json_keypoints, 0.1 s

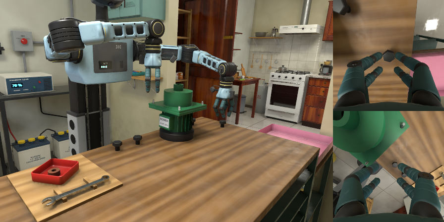R 432 -35 1104, 1 1 -100, 68 -73 0, 39, tips 19 -28 131, 19 27 131, -19 27 131, -19 -28 131. L 555 347 949, 0 0 -100, 16 99 0, 25, tips 19 21 131, 19 -21 131, -19 -21 131, -19 21 131. Base. Camera 1072 -701 1253, -63 74 -25, 76 65 3
{"right": {"points": [431.2, -35.9, 1224.4, 412.5, -13.6, 1104.4, 452.4, -56.8, 1104.5], "thumb": [18.7, -27.5, 130.9], "index": [18.6, 27.4, 131.1], "middle": [-18.6, 27.4, 130.5], "ring": [-18.6, -27.6, 130.6]}, "left": {"points": [555.0, 346.7, 1069.2, 558.9, 369.3, 949.2, 551.7, 324.7, 949.1], "thumb": [18.8, 20.9, 131.1], "index": [18.6, -20.5, 131.1], "middle": [-18.6, -20.9, 130.7], "ring": [-18.6, 20.6, 130.8]}, "base": [0.0, 0.0, 0.000]}

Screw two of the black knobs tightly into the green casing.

{"right": {"points": [422.9, -69.4, 1200.0, 394.6, -64.7, 1079.8, 452.7, -73.6, 1080.2], "thumb": [18.3, -27.8, 131.0], "index": [18.6, 27.3, 131.2], "middle": [-18.6, 27.9, 130.5], "ring": [-18.6, -28.0, 130.6]}, "left": {"points": [555.0, 346.7, 1069.2, 559.0, 369.5, 949.3, 551.7, 324.6, 949.1], "thumb": [18.8, 20.7, 130.5], "index": [18.6, -20.9, 131.2], "middle": [-18.6, -20.6, 130.8], "ring": [-18.6, 21.0, 130.9]}}
